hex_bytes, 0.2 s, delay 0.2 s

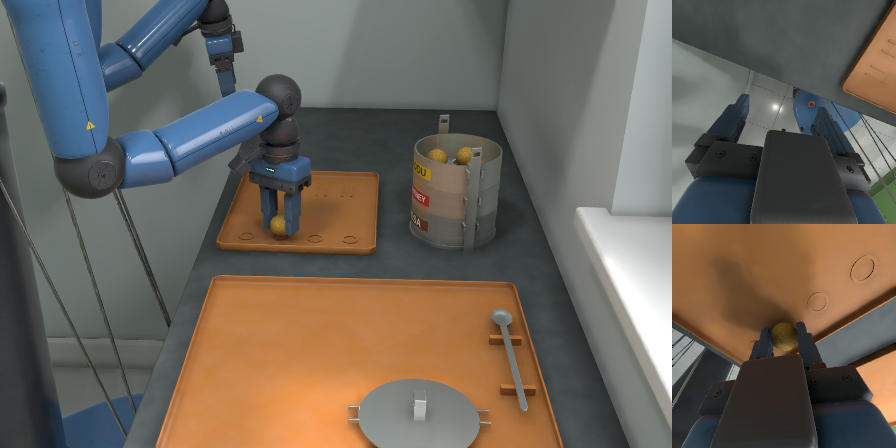R -91 641 1265, 0 100 0, 84 0 -54, 35. L -219 527 1655, 13 99 11, 13 9 -99, 94. Base. Camera 1494, 0 45 89, 100 0 0

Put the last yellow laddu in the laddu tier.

8FA9506537D6862803A4B800800800800800800000800800800
